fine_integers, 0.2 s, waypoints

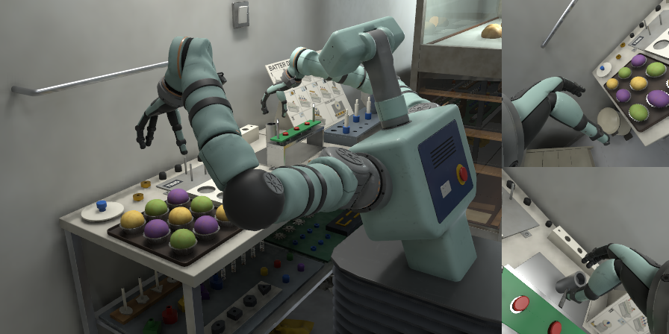R 642 -248 151, 4 0 -100, 100 6 4, 57, tips 13 4 105, 20 74 106, 5 74 105. L 420 421 272, 0 0 -100, -100 -9 0, 81, tips 13 10 103, 18 -89 104, 3 -90 105. Base. Camera -311 1046 592, 59 -72 -37, -78 -62 -4
64162,-24807,15119,21339,22580,443,5689,1279,426,10471,2029,7377,10555,540,7372,10538,41978,42088,27202,-23163,21219,105,8060,1272,1031,10332,1781,-8903,10426,341,-8952,10525,0,0,0

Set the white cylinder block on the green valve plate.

64181,-24749,15155,21338,22573,434,5722,1287,433,10474,2026,7400,10554,536,7394,10540,41999,42162,27186,-23164,21219,91,8060,1272,1031,10332,1781,-8903,10426,341,-8952,10525,3554,3912,98
